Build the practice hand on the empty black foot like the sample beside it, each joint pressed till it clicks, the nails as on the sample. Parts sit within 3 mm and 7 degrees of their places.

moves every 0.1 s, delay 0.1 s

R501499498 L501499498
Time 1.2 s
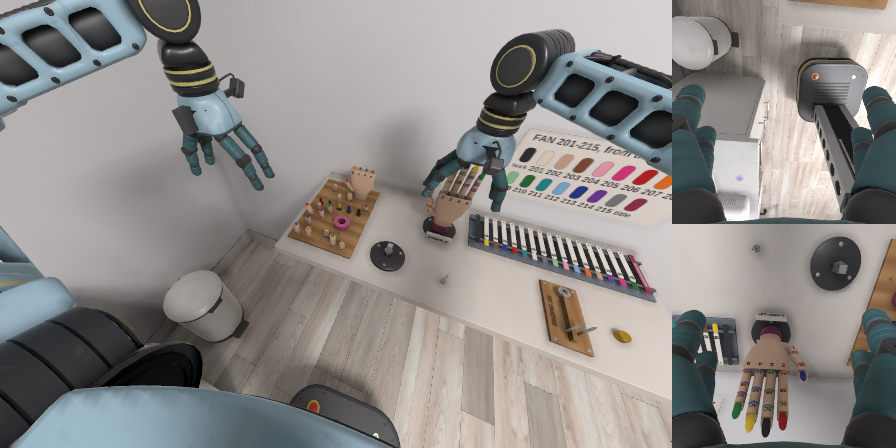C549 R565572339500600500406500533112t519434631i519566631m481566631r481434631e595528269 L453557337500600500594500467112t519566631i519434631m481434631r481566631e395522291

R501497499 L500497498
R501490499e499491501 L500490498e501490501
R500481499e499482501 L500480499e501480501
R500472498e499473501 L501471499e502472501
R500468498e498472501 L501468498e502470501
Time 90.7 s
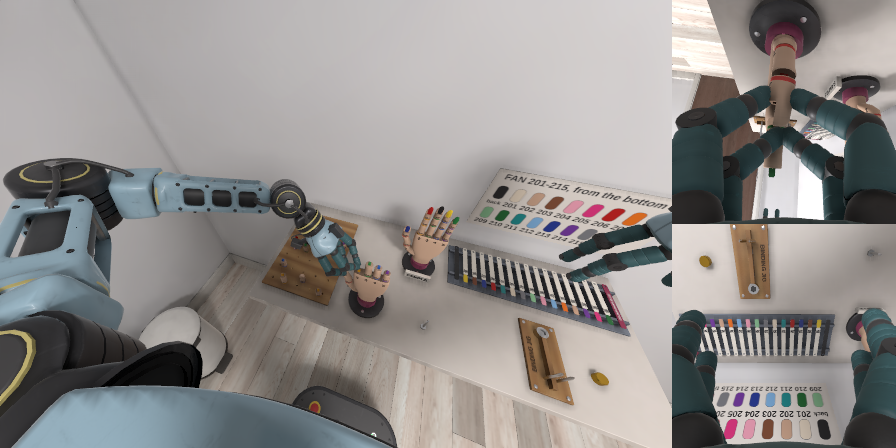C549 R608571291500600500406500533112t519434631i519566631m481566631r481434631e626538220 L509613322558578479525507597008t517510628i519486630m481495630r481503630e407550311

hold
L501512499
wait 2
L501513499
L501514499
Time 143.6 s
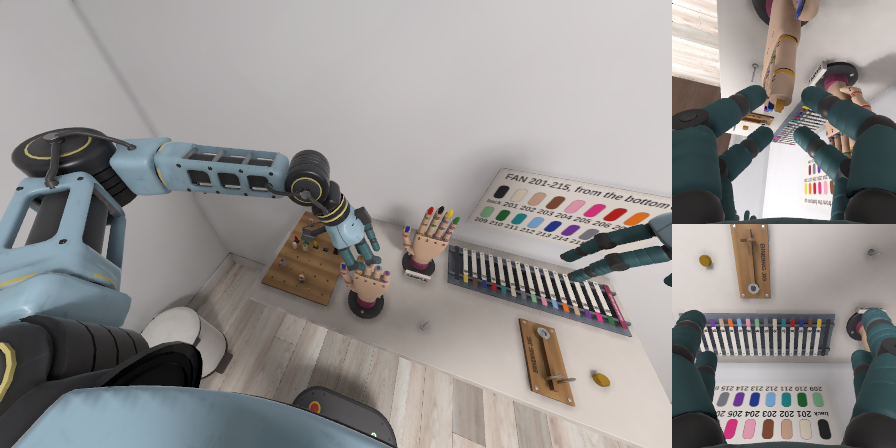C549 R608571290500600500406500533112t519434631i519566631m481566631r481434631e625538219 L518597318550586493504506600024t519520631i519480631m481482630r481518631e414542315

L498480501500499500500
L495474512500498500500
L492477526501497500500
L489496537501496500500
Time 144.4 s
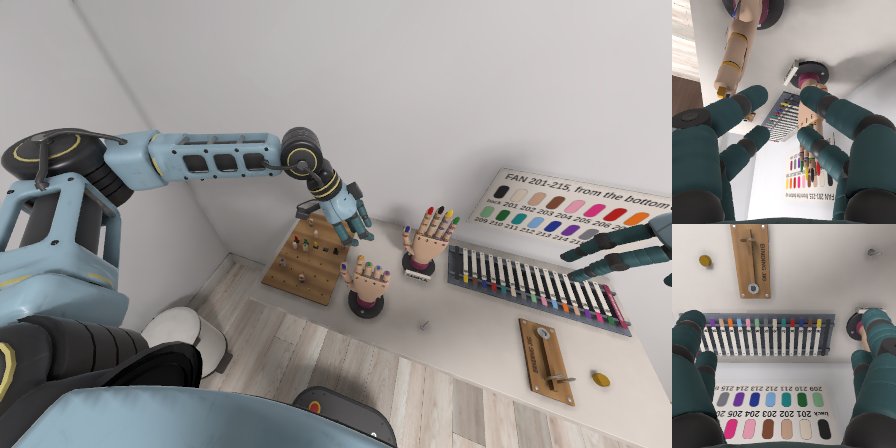C549 R608571290500600500406500533112t519434631i519566631m481566631r481434631e625538219 L513598336550586498496505600023t519519631i519480631m481480631r481519631e412543314

L489549538503493500500
L489550536503493501500
L489551535503493501500
L490551534503494501500
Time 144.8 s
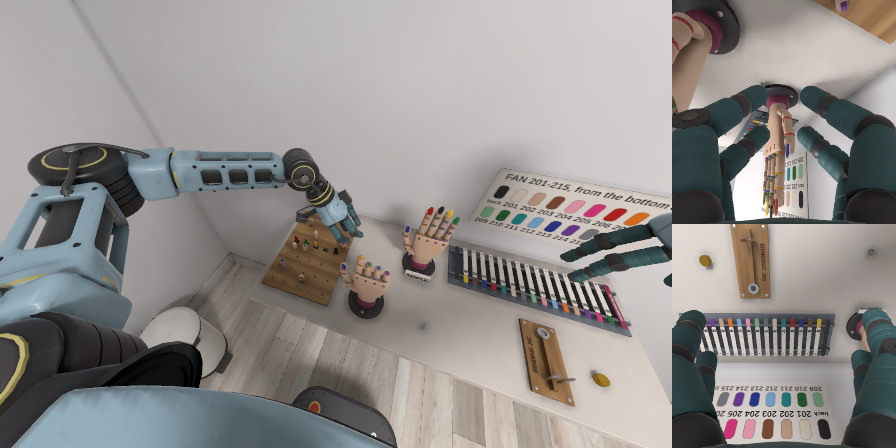C549 R608571290500600500406500533112t519434631i519566631m481566631r481434631e625538219 L510615349550587504489502599023t519519631i519480631m481481631r481519631e414549315

L492549531502495500500
L494543525502496500500
L496534518
L498522510
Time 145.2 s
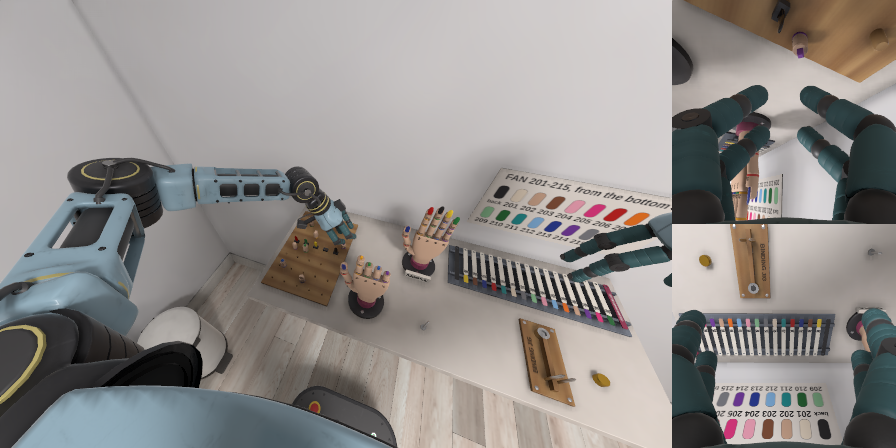C549 R608571290500600500406500533112t519434631i519566631m481566631r481434631e625538219 L508629358550587507484501599023t519519631i519480631m481481631r481519631e418556317

hold
hold
hold
hold
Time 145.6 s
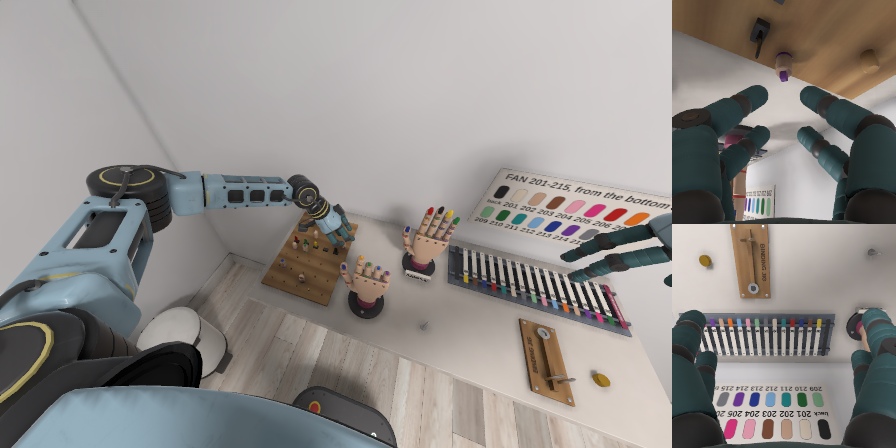C549 R608571290500600500406500533112t519434631i519566631m481566631r481434631e625538219 L507632359549587508484500599023t519519631i519480631m481481631r481519631e419557317

L501506500
L502513500501499500500
L504519500
L505520500
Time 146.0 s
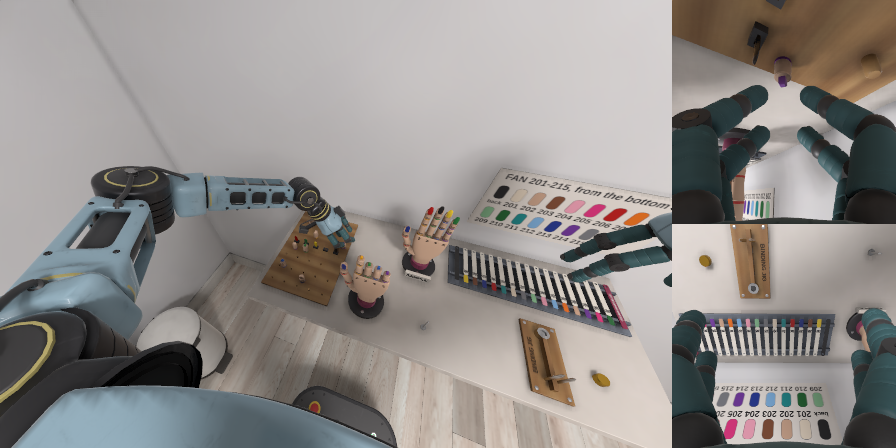C549 R608571290500600500406500533112t519434631i519566631m481566631r481434631e625538219 L508637360549587509483500599023t519519631i519480631m481481631r481519631e421559317

L504517500
L503513499
L502508499e508501503
Le505499502
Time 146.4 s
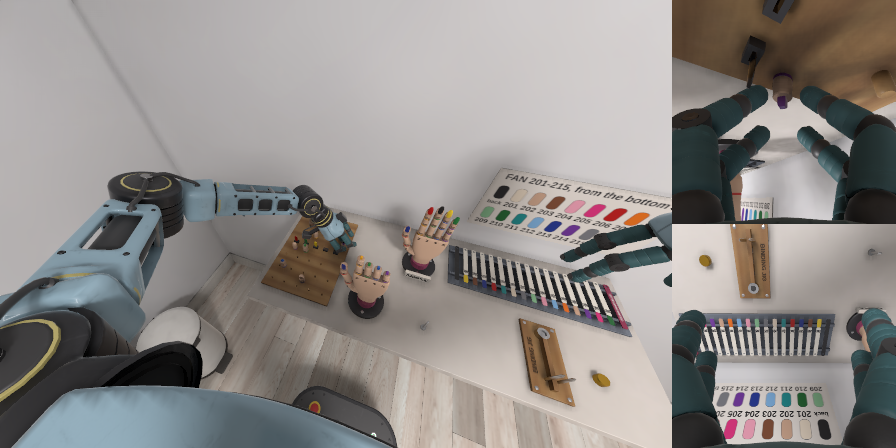C549 R608571290500600500406500533112t519434631i519566631m481566631r481434631e625538219 L510641360549587509483500599023t519519631i519480631m481481631r481519631e423561318

hold
Lt500496501i500505500m500506500r500495500
L499499499
Lt500495500i500505500m500506500r500495500
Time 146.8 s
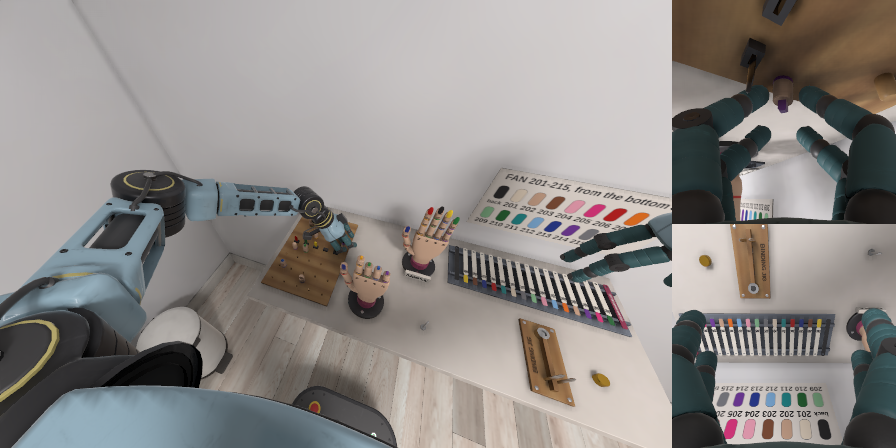C549 R608571290500600500406500533112t519434631i519566631m481566631r481434631e625538219 L510641360549587509483499599016t519516632i519484631m481485631r481516631e424561318

Lt500494500i500505500m500506500r500495500
Lt500494500i500505500m500506500r500495500
Lt500500499i500501500m500506500r500495500
Lt500501499m500506499r500495500
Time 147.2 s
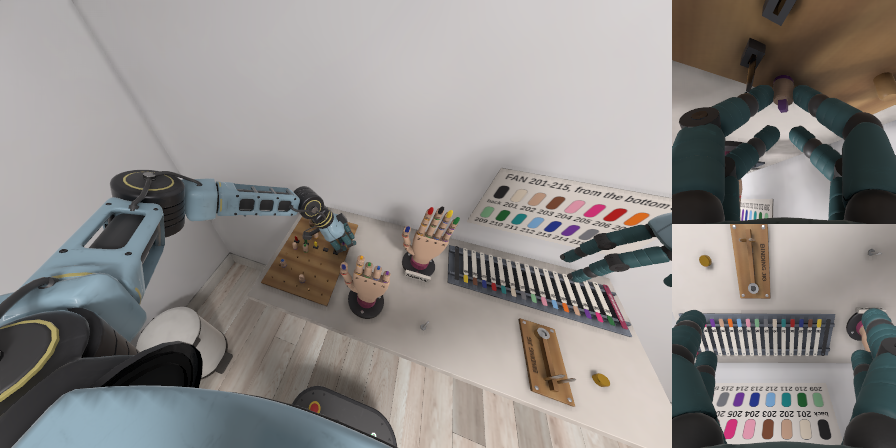C549 R608571290500600500406500533112t519434631i519566631m481566631r481434631e625538219 L510641360549587509483499599012t519513632i519485632m481491632r481511631e424560318

Lm500505500r500495500
Lr500495500
Lt500494498i500511496m500508496r500492496
Lt500482492i500527486m500524485r500476486
